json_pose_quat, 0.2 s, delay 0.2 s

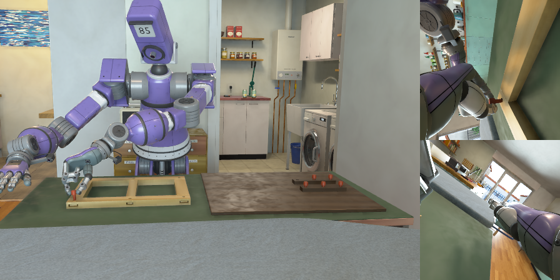R 737 -353 889, 47 7 -88, 87 12 48, 30, tips 55 104 74, 27 143 97, 4 153 102, -17 145 98. L 669 -217 906, 77 2 -64, -2 100 0, 3, tips 14 -33 124, 16 -59 126, 7 -44 68, -10 -41 61. Base. Camera 1775 82 1243, -98 8 -17, 8 100 1
{"right": {"position": [0.737, -0.353, 0.889], "rotation": [0.161, 0.638, 0.730, 0.187], "gripper": 0.030, "thumb": [0.055, 0.104, 0.074], "index": [0.027, 0.143, 0.097], "middle": [0.004, 0.153, 0.102], "ring": [-0.017, 0.145, 0.098]}, "left": {"position": [0.669, -0.217, 0.906], "rotation": [0.423, -0.009, 0.906, 0.005], "gripper": 0.003, "thumb": [0.014, -0.033, 0.124], "index": [0.016, -0.059, 0.126], "middle": [0.007, -0.044, 0.068], "ring": [-0.010, -0.041, 0.061]}, "base": [0.000, 0.000, 0.000]}

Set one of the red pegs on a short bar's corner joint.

{"right": {"ring": [-0.017, 0.145, 0.097]}, "left": {"position": [0.669, -0.217, 0.903], "rotation": [0.422, -0.009, 0.906, 0.005], "gripper": 0.004, "thumb": [0.014, -0.032, 0.124], "index": [0.016, -0.060, 0.126], "middle": [0.006, -0.043, 0.068], "ring": [-0.010, -0.041, 0.062]}}
